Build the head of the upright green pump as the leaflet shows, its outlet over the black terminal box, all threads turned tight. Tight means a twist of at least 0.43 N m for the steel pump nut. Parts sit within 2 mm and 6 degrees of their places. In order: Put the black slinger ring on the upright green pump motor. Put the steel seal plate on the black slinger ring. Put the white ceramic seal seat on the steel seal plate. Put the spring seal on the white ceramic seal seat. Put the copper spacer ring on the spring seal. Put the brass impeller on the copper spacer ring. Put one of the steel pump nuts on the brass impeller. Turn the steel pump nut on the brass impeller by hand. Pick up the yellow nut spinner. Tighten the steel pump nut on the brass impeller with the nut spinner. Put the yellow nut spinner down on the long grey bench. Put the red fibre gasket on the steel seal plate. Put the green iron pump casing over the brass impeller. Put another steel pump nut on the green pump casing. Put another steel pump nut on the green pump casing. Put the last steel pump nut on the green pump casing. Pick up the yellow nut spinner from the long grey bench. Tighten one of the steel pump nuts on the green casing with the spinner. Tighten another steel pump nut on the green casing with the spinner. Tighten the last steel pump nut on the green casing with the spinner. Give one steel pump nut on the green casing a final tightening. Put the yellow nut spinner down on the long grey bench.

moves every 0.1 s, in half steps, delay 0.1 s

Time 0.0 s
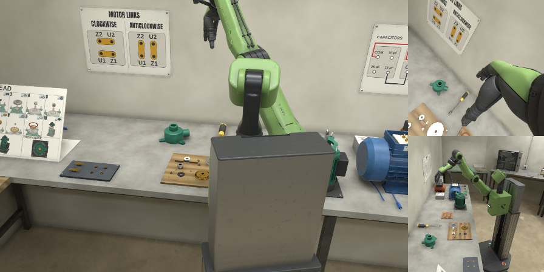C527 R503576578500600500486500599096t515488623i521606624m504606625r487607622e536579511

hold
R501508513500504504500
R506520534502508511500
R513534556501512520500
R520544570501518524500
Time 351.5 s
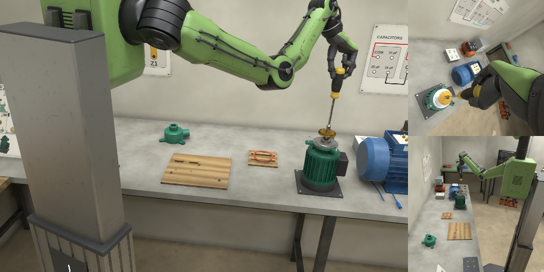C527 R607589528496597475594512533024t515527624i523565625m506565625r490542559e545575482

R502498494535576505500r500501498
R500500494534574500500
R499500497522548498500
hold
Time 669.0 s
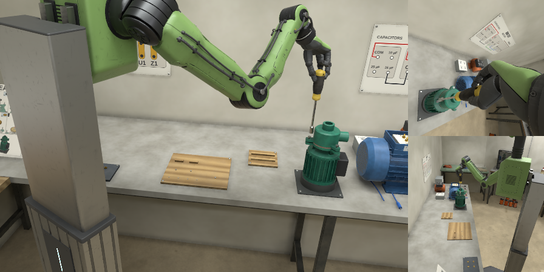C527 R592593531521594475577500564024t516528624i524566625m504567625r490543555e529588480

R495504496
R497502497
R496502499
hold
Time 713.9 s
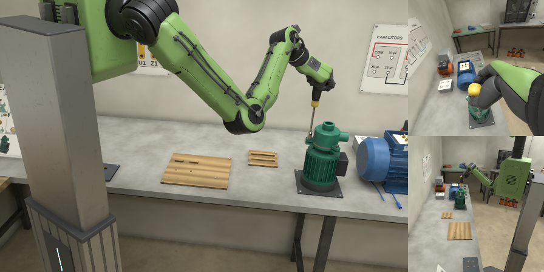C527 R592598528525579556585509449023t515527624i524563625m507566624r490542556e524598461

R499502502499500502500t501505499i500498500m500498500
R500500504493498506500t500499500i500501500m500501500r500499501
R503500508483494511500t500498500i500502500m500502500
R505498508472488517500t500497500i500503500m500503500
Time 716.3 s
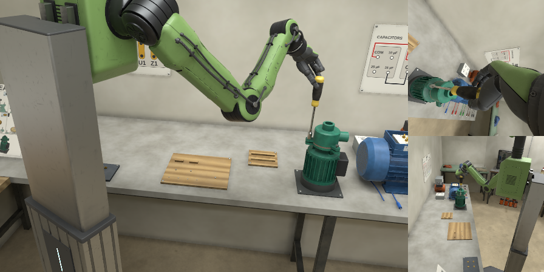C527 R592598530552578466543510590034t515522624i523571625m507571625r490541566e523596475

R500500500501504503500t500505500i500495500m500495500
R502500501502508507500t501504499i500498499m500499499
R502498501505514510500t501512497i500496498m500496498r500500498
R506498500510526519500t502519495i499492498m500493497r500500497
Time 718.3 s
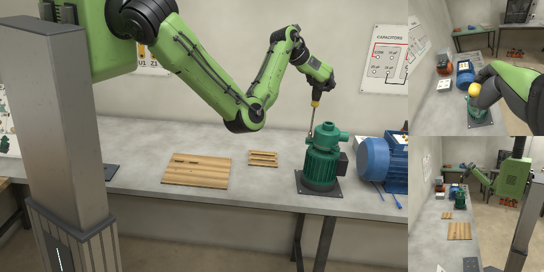C527 R592598528525579556585509449026t515526624i524565625m506568624r490543556e525597461

hold
R499502504t501515496i499495499m500493499
R499502502497498501500t500505499i500498500m500498500
R500502504493498506500t500499500i500501500m500501500
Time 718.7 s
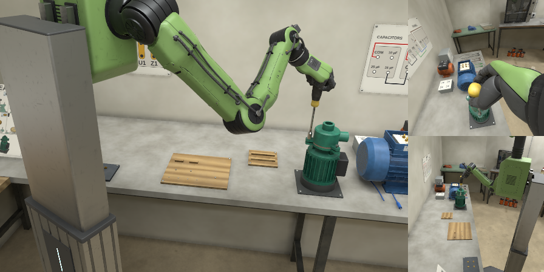C527 R592598528525579556585509449026t515526624i524566625m506568624r490543556e524598461

R502500507485494511500t500498500i500502500m500502500
R505498508472488517500t500498500
R506496511457472524500t500499500
R508494512447454527500i500501500
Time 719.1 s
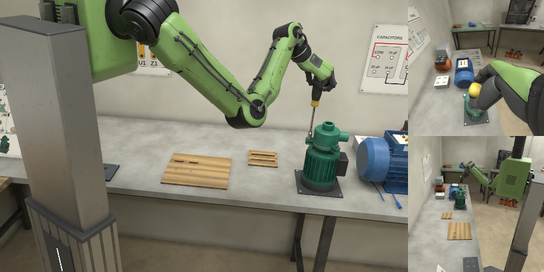C527 R593598528517586548587510451030t515524624i524567625m506570624r490543556e526595466

R506494511442432523500t500499500i500502500r500499502
R505496510443416515500r500498504
R500498511447404505500i500502500m500500501r500499505
R498498510450400496500r500499505
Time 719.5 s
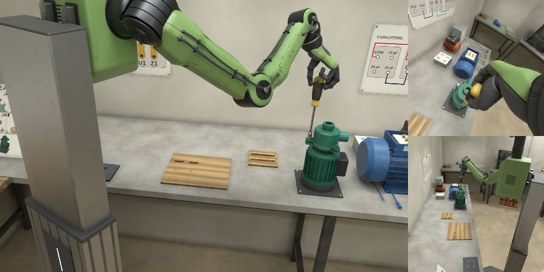C527 R593598530490599510599511489032t514523624i524569625m506570624r490542558e531585479

R494500510454398487500r500499505
R490502509455400478500m501501500
R487504506457402466500i499501500r500499503
R486504503460408459500
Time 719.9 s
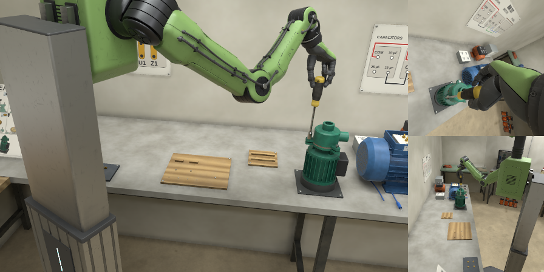C527 R593598530505596472584511554033t514522624i524570625m506570625r490541564e530585482

R487504501468426460500
R489504500479446466500
R494502500489472479500
R497502501497490492500
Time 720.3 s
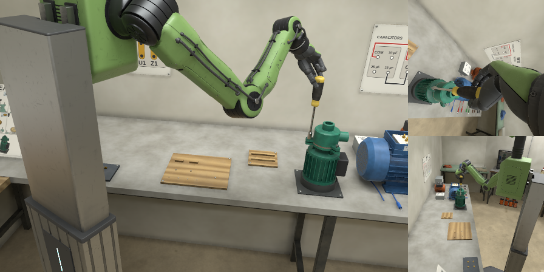C527 R592598530548580465547510588034t514522624i523571625m507571625r490540566e524595476

hold
hold
R500498500499502502500t501504500i500497500m500497500
R500498500500504504500t501505500i500496500m500496500
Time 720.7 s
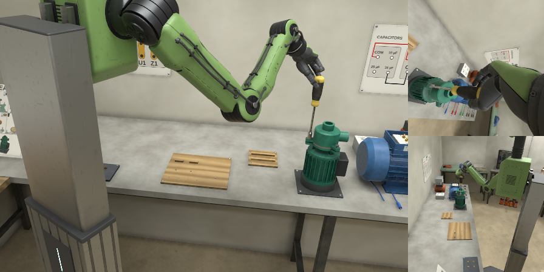C527 R592598530553578466543509590034t514522624i523571625m507571625r490540566e523596475

R502498501503508508500m500496500
R504500501506514511500t500504500i500496500m500496500
R506500500510526519500t500499500i500501500m500496500
R507498498515542527500t500505499i500499500m500499500
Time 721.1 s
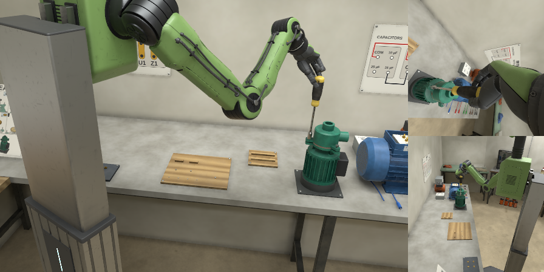C527 R592598530547581465548510587027t515526625i523568625m507567625r490540566e524594476

R510498497526560533500t501513497i500496499m499497499r500500498
R511498498532576534500t502521494i499492498m499494497r500500497
R511498494538586530500i499492498m499492497
R509500493538590523500t503519495i499490498m500490497r500500497
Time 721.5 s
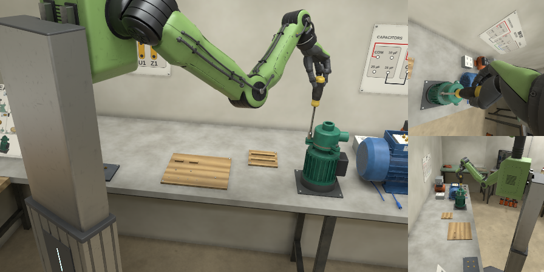C527 R592598530513594468577511563024t515528624i524567625m506567625r490540564e529587482

R505500491541590516500r500500497
R504500491542590508500t502519494
R500502489545588500500m500492498r500501497
R497504490550586493500
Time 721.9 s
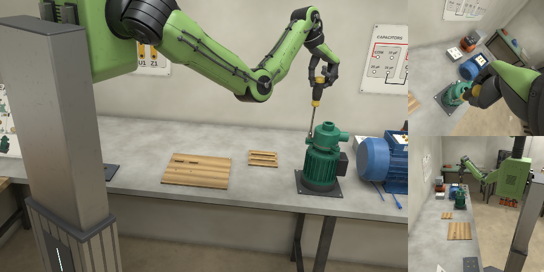C527 R593598529489599497599511508023t515528624i524566625m506566624r490540560e532584481

R492506493558580484500
R490506492563568475500i499493498r500501498
R490508492560546472500
R491508495549526472500
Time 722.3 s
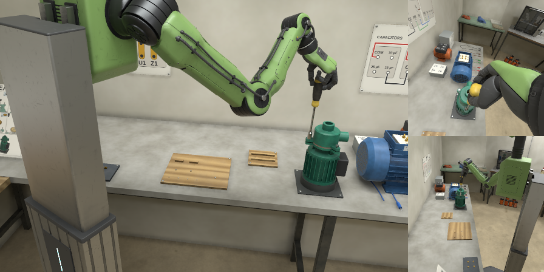C527 R593598529508592539590510457023t515528624i524565625m506567624r490541558e528592471

R496508500531510482500t503520494r500501499
hold
R500504506
hold
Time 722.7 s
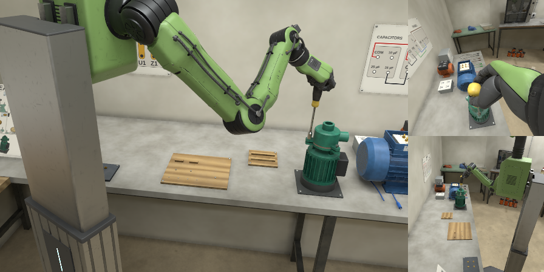C527 R593598528525578557585509449023t514528624i524565625m506567624r490543556e524598461

R501500503500500500500
hold
hold
R499502502
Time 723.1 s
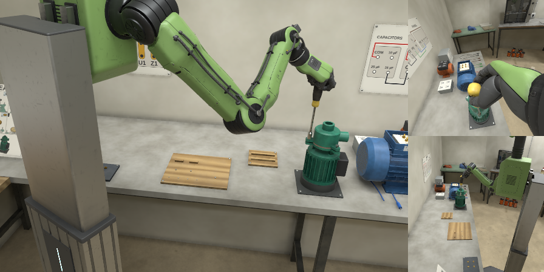C527 R593598528525579556585509449023t514528624i524565625m506567624r490543556e525597461

hold
R499502504t502513496i499495498m500494498
R498502506497498503500t500503500i500499500m500498500
R500502506491498507500t500499500i500501500m500501500
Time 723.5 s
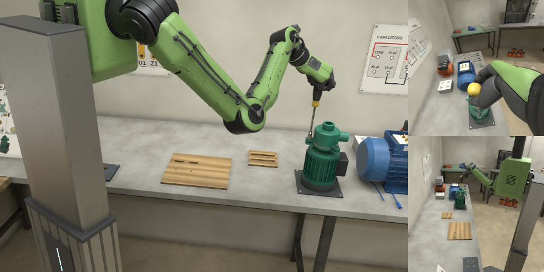C527 R593598528525579556586509449024t514527624i524565625m507567624r490543556e525597461

R502500507482494513500t500498500i500503500m500502500
R503500508471486519500t500497500i500504500m500504500
R506496511454470525500i500504500
R508494512445450526500t500497500i500503500r500500501
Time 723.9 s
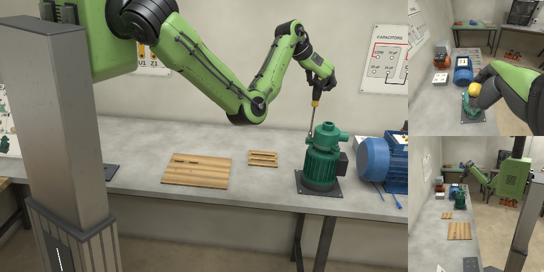C527 R593598529508592539590510457031t514524625i524569625m507571624r490543556e528592471

R508494512441428520500m500500501r500498505
R505496510442412512500r500497506
R501498509445404503500r500498506
R496500509451400494500r500500505
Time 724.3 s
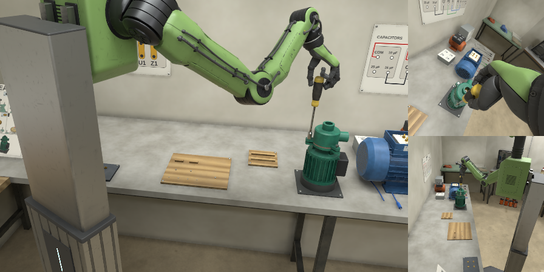C527 R593598530488599502599512501034t514522624i524571625m507571625r490540561e531585480

R492500510454398485500
R488502508455400477500r500500502
R487504506457402466500t501500500
R486504503462410460500
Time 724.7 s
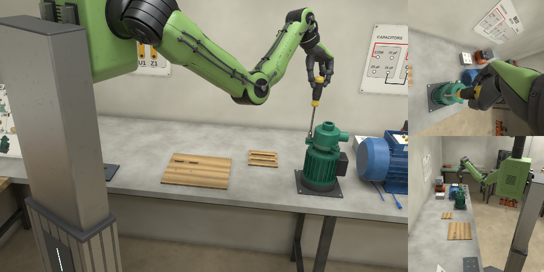C527 R592598530513594468577511563034t514522624i524571625m507571625r490540565e530586482

R487504501470430461500
R489504500482452468500
R496502500492476482500
hold
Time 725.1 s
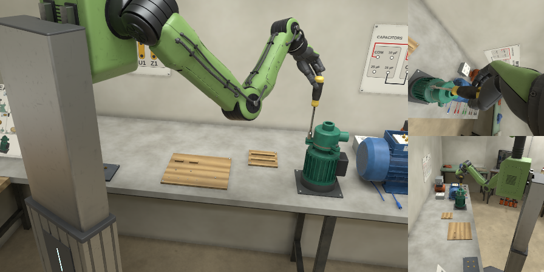C527 R592598530552579466544509589034t515522625i524571625m507571625r490540566e524595476

hold
hold
R500500500499502502500t500505500i500495500m500495500
R500498500501504503500
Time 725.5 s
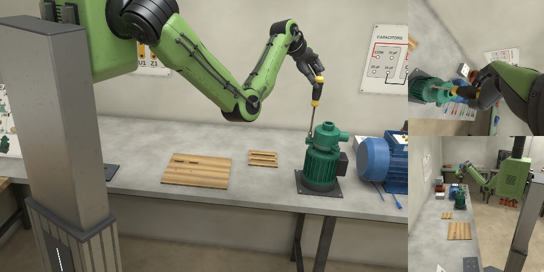C527 R592598530552578466543510590034t515522625i524571625m507571625r490540566e523596475

R500498500503508508500t500505500i500495500m500495500
R502500501505514510500t500505499i499498499m500498499
R506498502510526519500t501513497i499495499m499495498r500500498
R508498501515542527500t502521494i499492498m499492497r500500497
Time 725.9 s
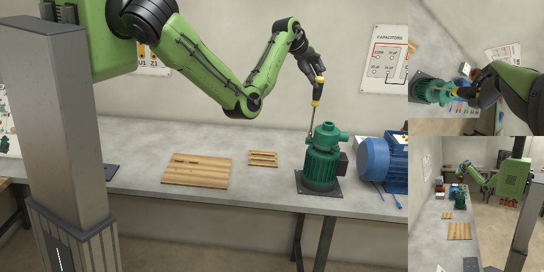C527 R592598530545582465550510586029t515524625i524568625m507568626r490540566e524594476

R511498498526560533500t502521494i499491498m499491497r500500497
R510498495532576534500t501521494i499489497m500489496r500500497
R509498493538586530500r500500497
R509498493538588523500
